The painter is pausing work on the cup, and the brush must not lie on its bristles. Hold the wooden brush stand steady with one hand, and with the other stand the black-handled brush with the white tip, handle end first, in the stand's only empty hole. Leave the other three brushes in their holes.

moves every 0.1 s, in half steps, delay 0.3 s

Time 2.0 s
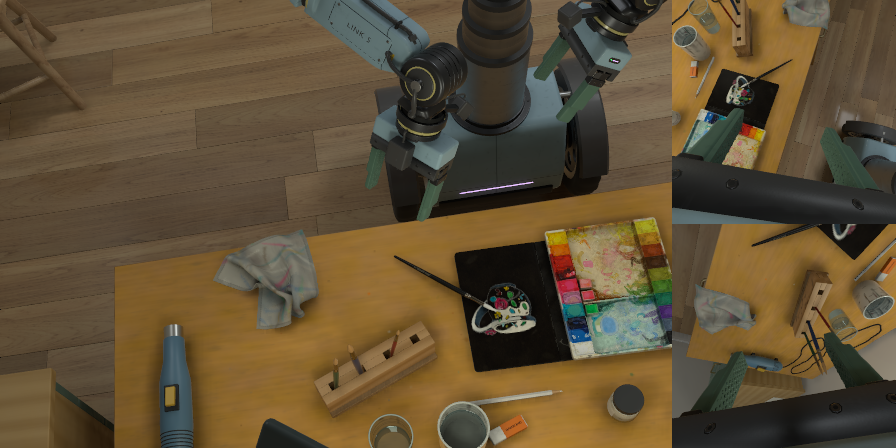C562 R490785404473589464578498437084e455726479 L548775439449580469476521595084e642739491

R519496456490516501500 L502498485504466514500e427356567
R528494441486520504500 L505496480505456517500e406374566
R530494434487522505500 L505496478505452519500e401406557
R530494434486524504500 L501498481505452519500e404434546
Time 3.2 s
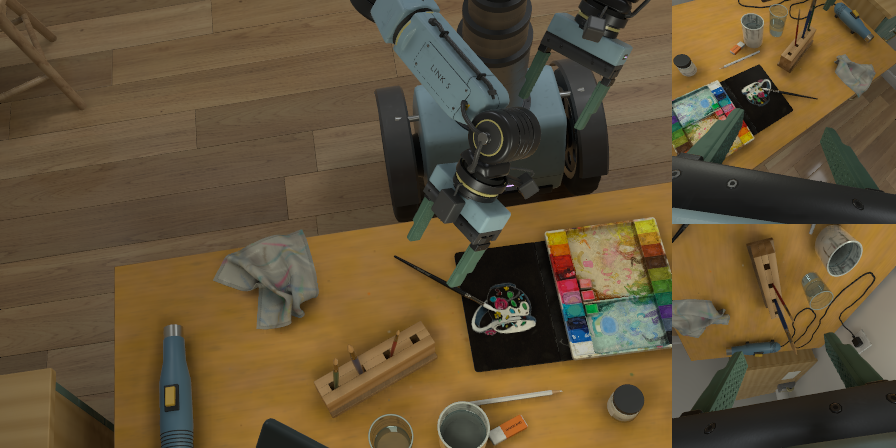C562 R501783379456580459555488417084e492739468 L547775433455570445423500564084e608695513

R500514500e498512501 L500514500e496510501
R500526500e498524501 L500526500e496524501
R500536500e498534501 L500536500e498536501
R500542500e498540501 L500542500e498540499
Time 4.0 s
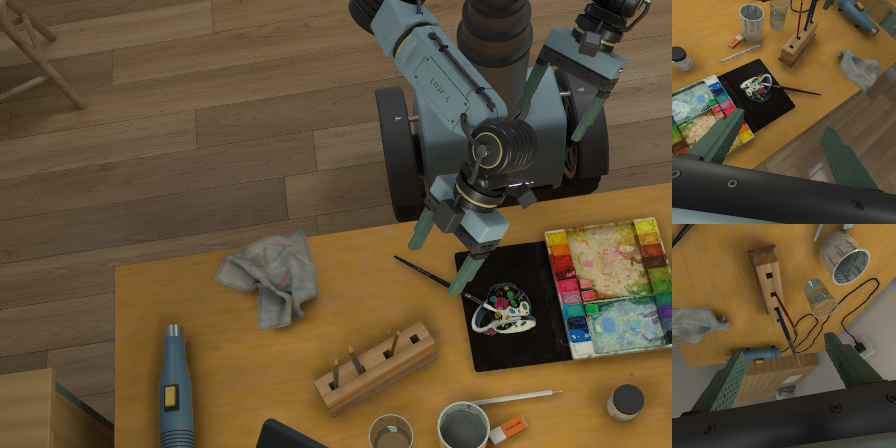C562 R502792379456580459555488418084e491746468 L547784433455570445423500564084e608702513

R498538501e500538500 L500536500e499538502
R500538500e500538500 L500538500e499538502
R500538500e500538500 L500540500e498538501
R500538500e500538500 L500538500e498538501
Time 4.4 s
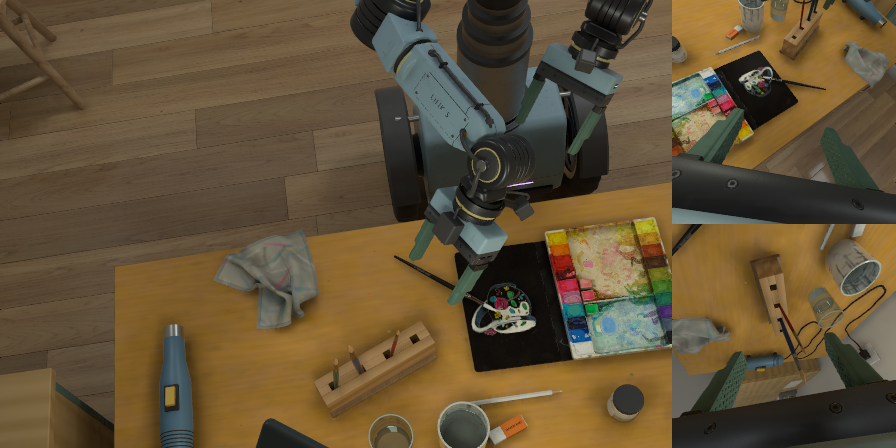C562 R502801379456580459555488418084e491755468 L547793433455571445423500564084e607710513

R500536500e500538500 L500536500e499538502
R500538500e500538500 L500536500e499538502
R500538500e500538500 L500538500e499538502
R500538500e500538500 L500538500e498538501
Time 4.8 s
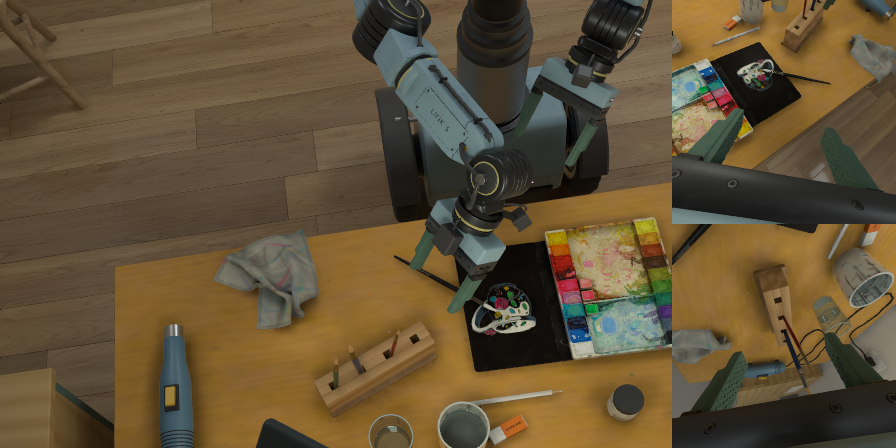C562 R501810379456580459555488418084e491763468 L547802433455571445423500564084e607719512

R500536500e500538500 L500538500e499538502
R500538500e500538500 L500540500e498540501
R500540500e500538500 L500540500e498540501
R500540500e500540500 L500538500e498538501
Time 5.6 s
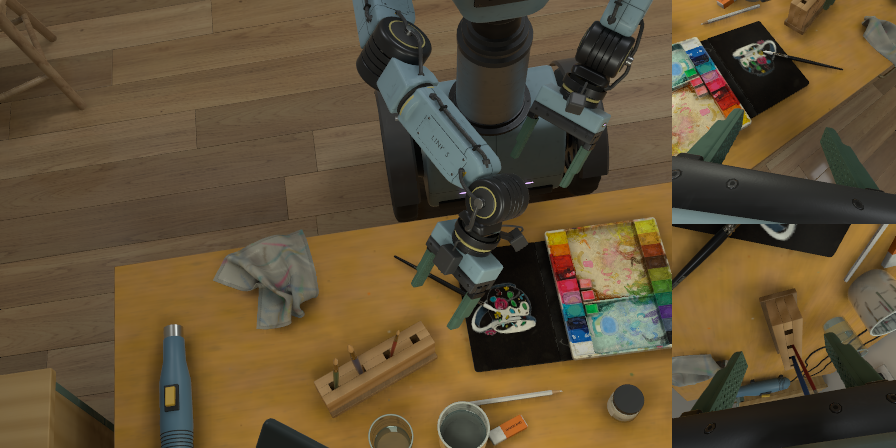C562 R502827379456580459555488418084e491781468 L547819433455571445423500564084e607736513

hold
hold
hold
R499504498500500500484
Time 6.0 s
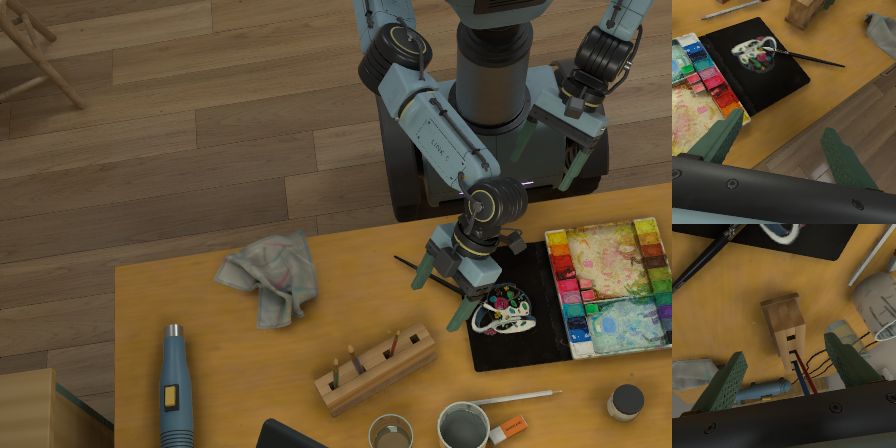C562 R501829379456580459555488418084e491785468 L547821433455571445423500564084e608741514

R496516491499498498500
R493530483498496499500
R488538478496496499500
R486540479497496497500
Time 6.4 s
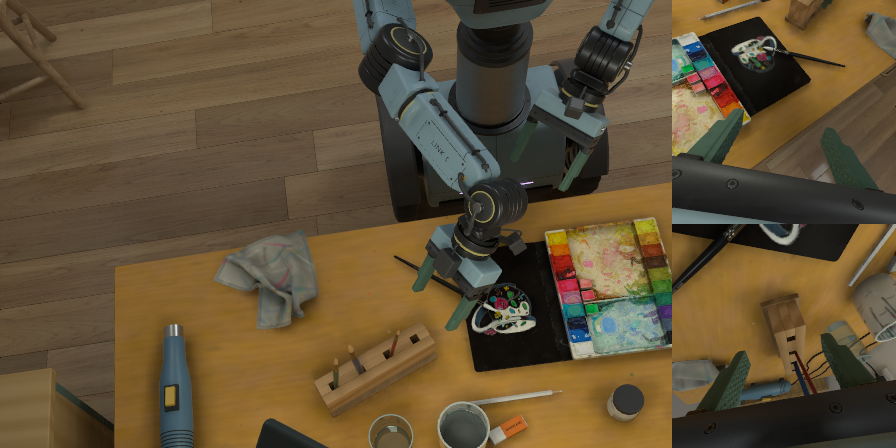C562 R501830378456580458555487418070e491785468 L547821433455571445423500564084e608741513

R486538479497498497500
R487534481
R490526486
R493518489500498500500
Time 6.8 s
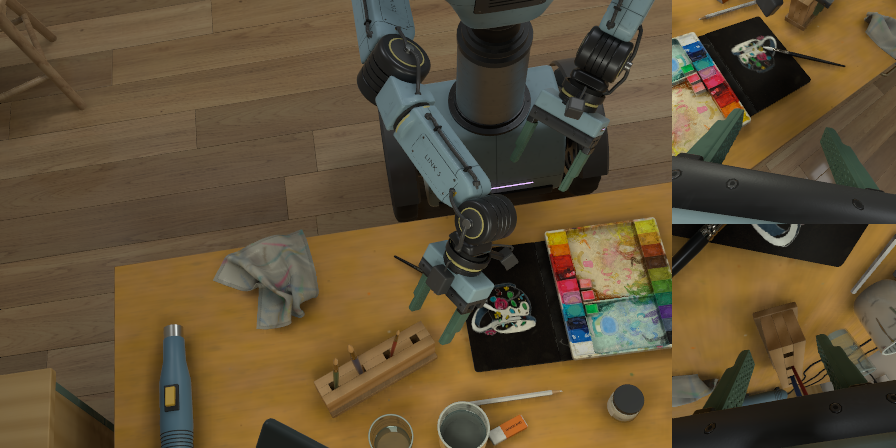C562 R499838374459580456557485420068e490790467 L547821433455571446423500564084e608741513

R497510495
R499502498
hold
R500500500500500500468
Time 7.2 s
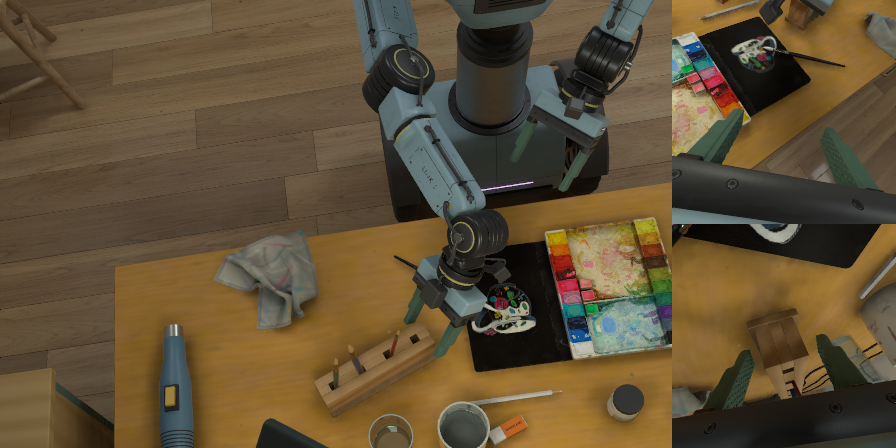C562 R497843371460580455558484420068e492796466 L547821433455571446423500564084e608741513

hold
hold
hold
hold
hold
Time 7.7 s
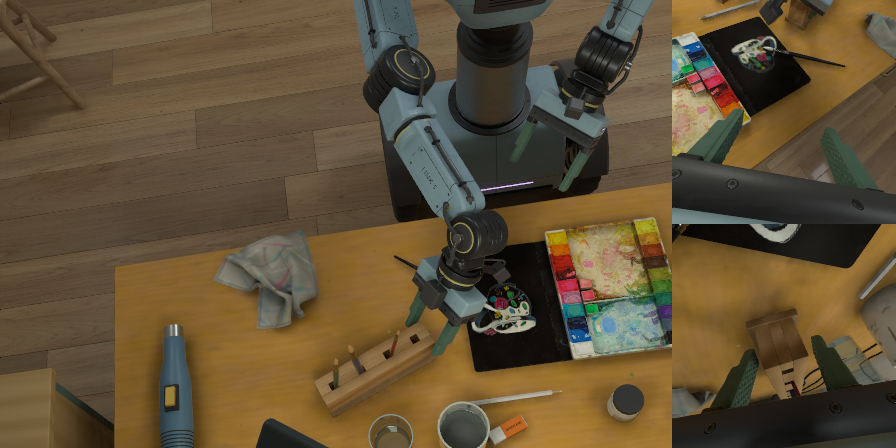C562 R497843371460580455558484420051e492796466 L547821433455571445423500564084e608741513

hold
hold
hold
hold
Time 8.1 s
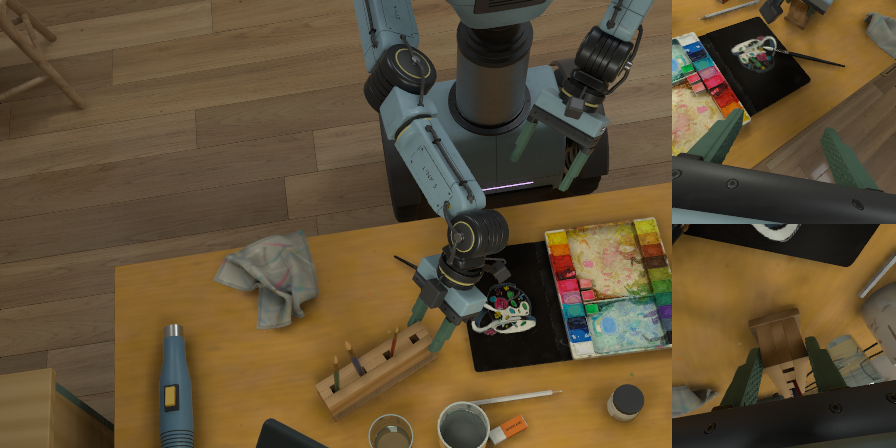C562 R497842371459580455558485420046e493796466 L547821433455571445423500564084e608741513

R502506501
R506506509498494499500
R511506518499490498500
R515508525501490498500
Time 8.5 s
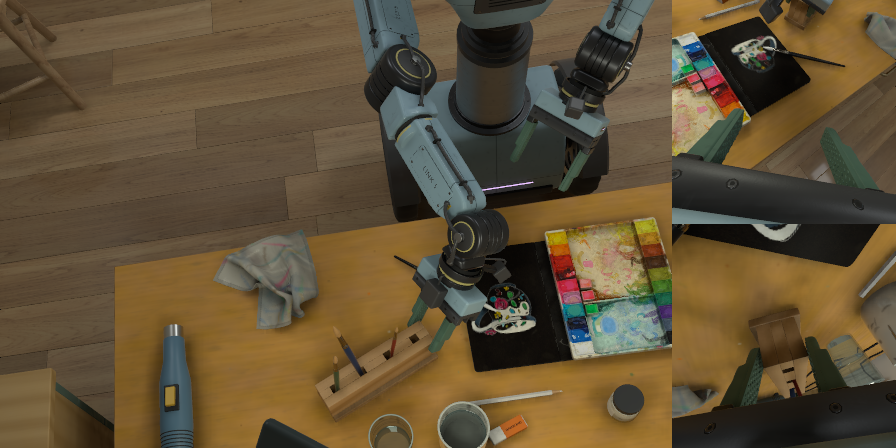C562 R497842371459580455558485420046e493796466 L547821433455571445423500564084e608741513

R518510530501490498500
R517510533501488498500
R514510529501490498500
R512510524501492498500
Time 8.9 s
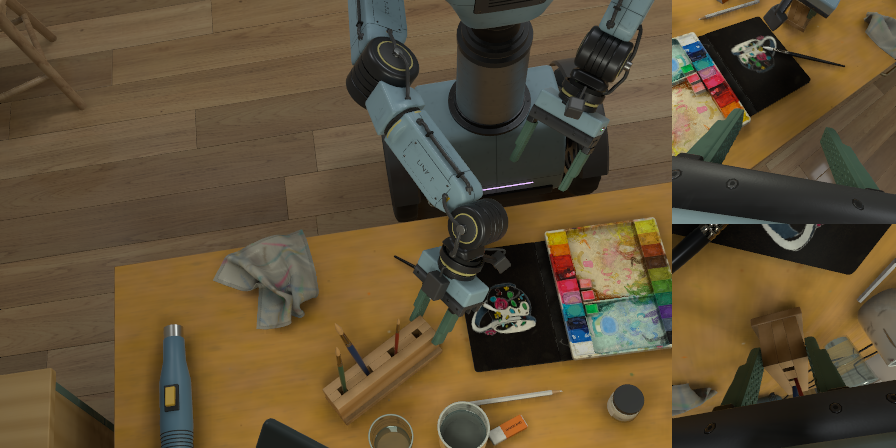C562 R498842374461579452562484423044e485790466 L547821433455571445423500564084e608741513

R511510518501494498500
R505510511
hold
hold
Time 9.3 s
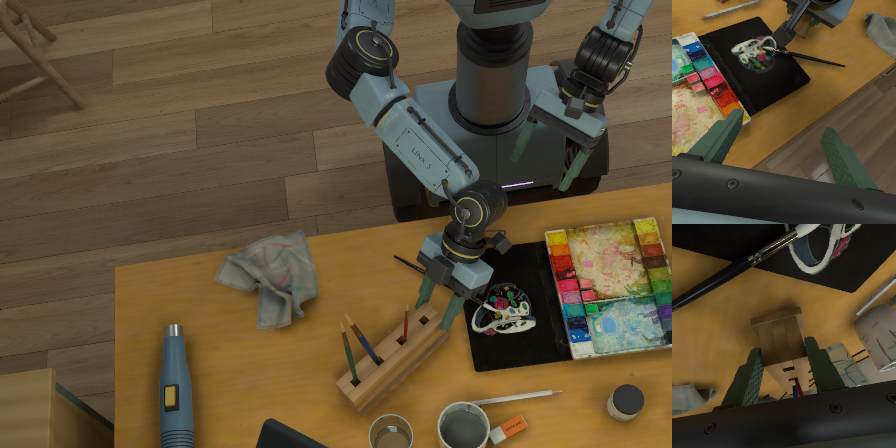C562 R501842380465579449567484428044e477785468 L547821433455571446423500564084e608741513

R503512503507502504500
R503510505513504509500
R502510508513506511500
R502510508513506509490
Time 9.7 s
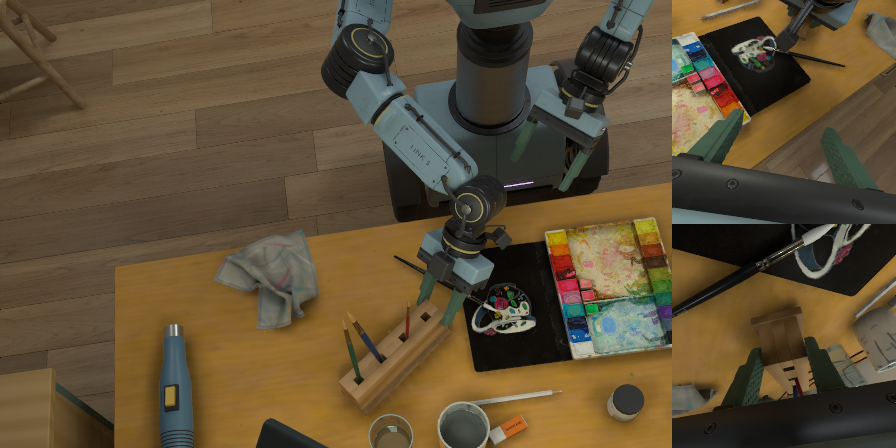C562 R501841381466579448569483429044e476784468 L547821433455571445423500564084e608741513

R499508504510504508500
R501506504508504506500
hold
hold
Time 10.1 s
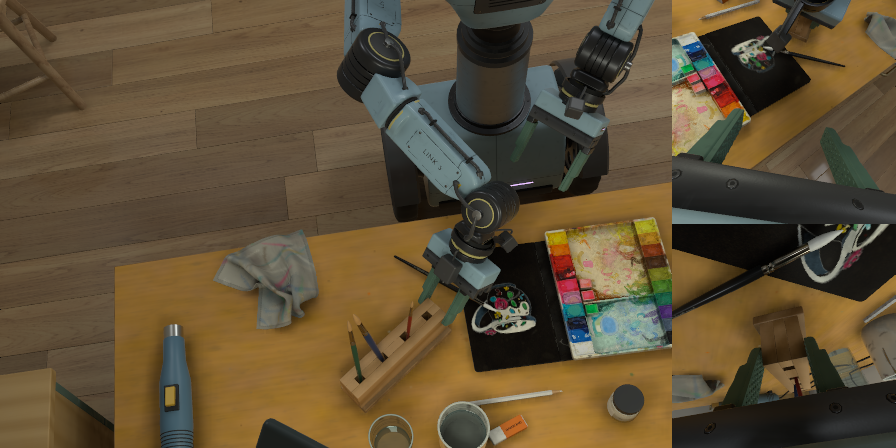C562 R502842382459579455567493426044e483787467 L547821433455571445423500564084e608741513

hold
R498504501502500499518
hold
hold
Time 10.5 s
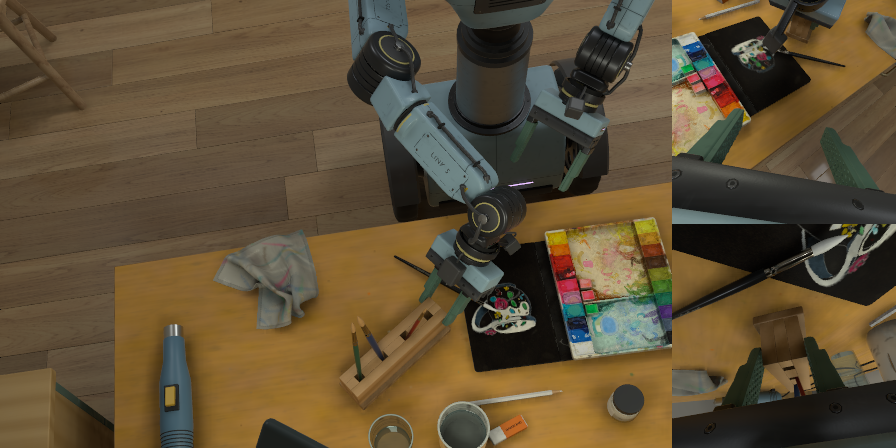C562 R502842382455580459566499425043e487788467 L547821433455571445423500564084e608741513

hold
hold
hold
R506490507498504501500
R516470521497514497500
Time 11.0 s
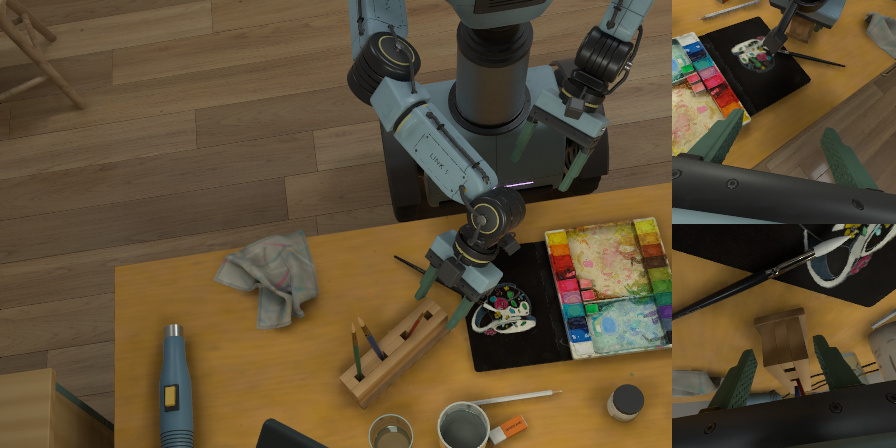C562 R502843382455580460566500425061e486788467 L547821433455571446423500564084e608741513

R520458530496526493500
R517462533495540489500
R513476532494550485490
R508486529494552485500
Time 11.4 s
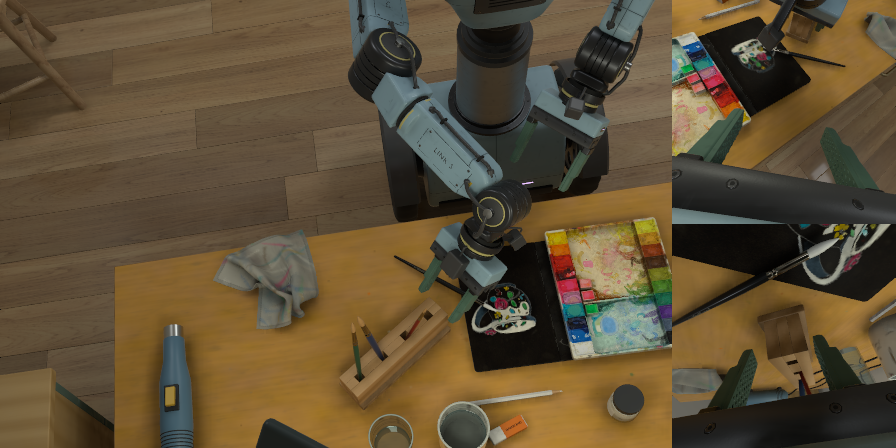C562 R504838385454580462561497420061e487787467 L547821433455571446423500564084e608741513

R503494526494552485500
R502498522494552485500
R502504522494552485500
R502508522494552485500
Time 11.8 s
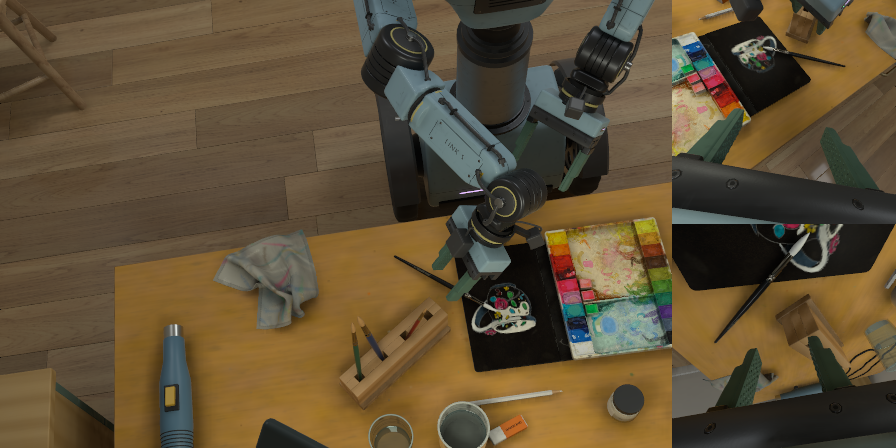C562 R506833392451584476527489404051e492785468 L547821433455571445423500564084e608741513

R499514521494552485500
R498522517494552485500
R500530516494550485500
R500538515495546487500
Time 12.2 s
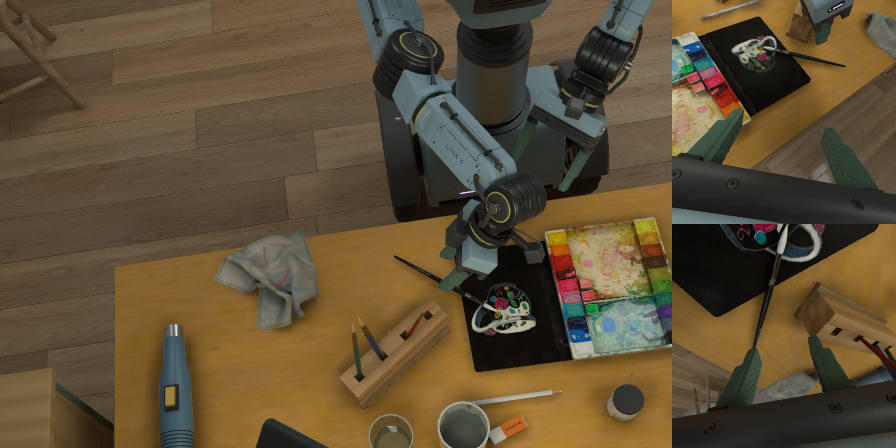C562 R507834397455589491486483402051e496788468 L547821433455571445423500564084e608741513

R499544511495538489500
R500548506496524493500e486512493
R501536504499512496500
R501516502
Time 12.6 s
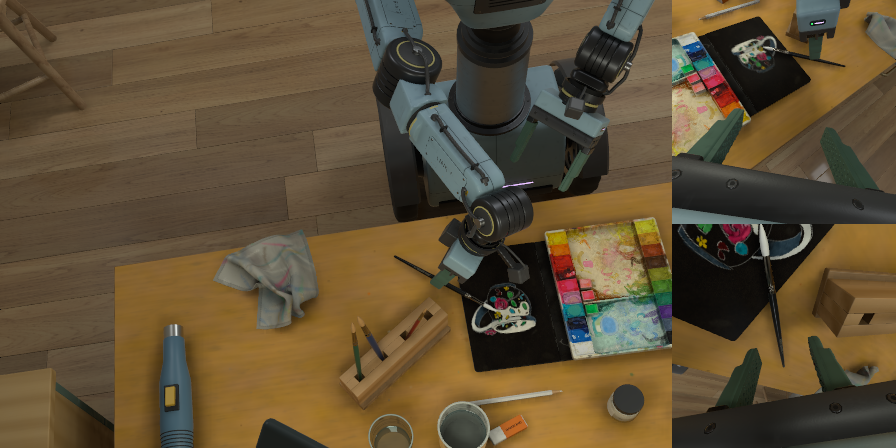C562 R506841400463593503450483415051e496792467 L547821433455571445423500564084e608741513

hold
hold
hold
R498502499500498500482
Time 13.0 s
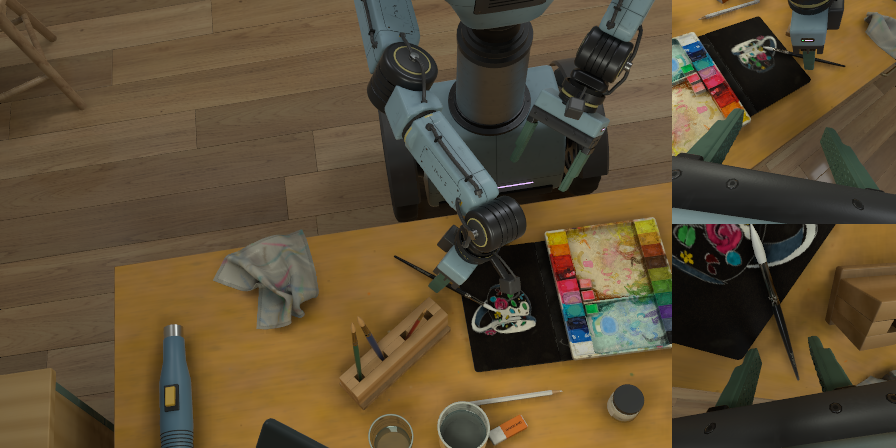C562 R507848401466594505443483420051e494795466 L547821433455571446423500564084e608741513

R495504497
R493508498498500501471
R495510497
R495510497500500500494
R498510499
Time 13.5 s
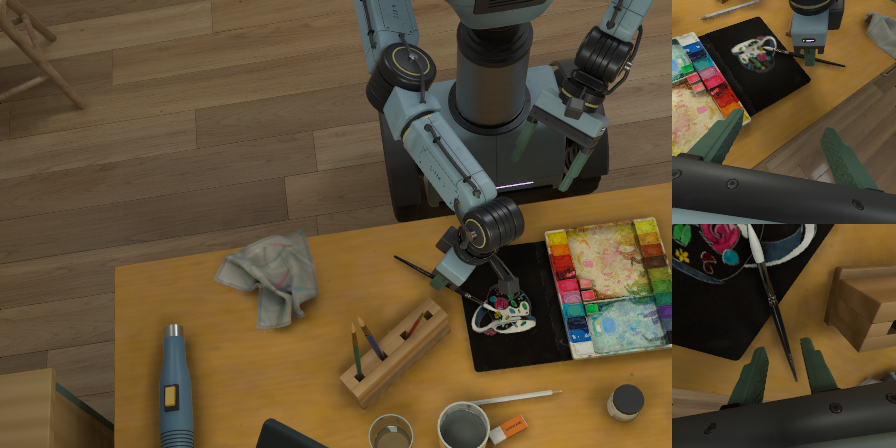C562 R506848401466594504443483419029e493795466 L547821433455571445423500564084e608741513

R499512498
R499512498
R499510498
R499510498
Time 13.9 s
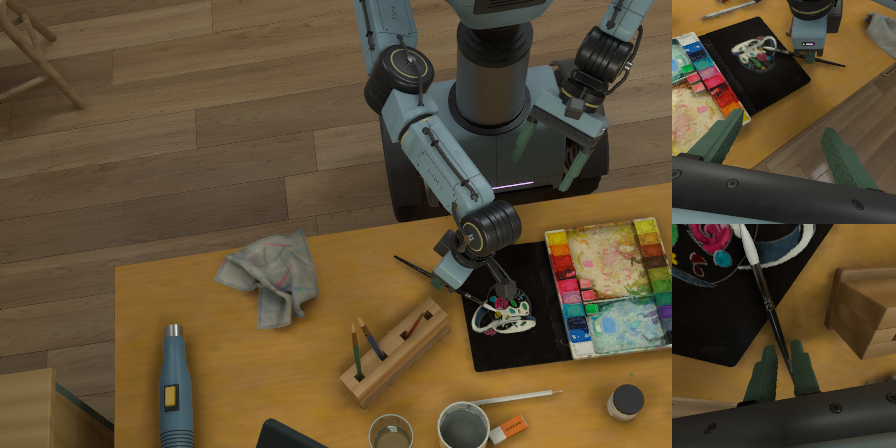C562 R505851400466594504443483420016e492796466 L547821433455571446423500564084e608741513

R499512498
R500500500
hold
hold
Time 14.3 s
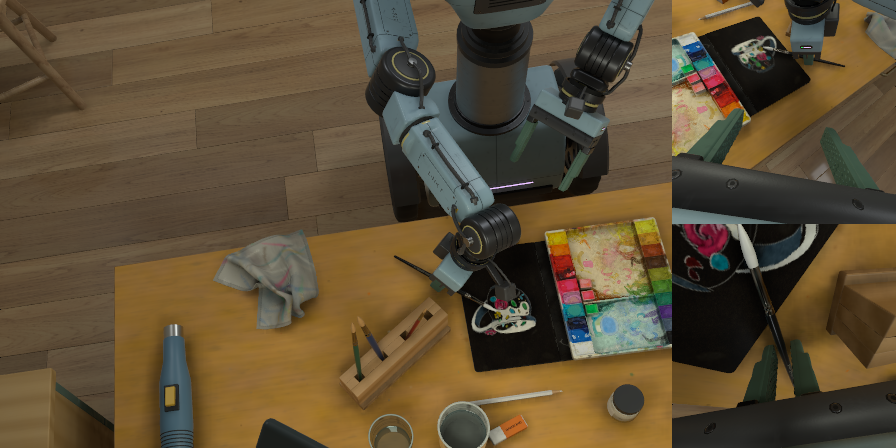C562 R505852400466594504443483420016e493797466 L547821433455571445423500564084e608741513

hold
hold
hold
R500500500500500500484
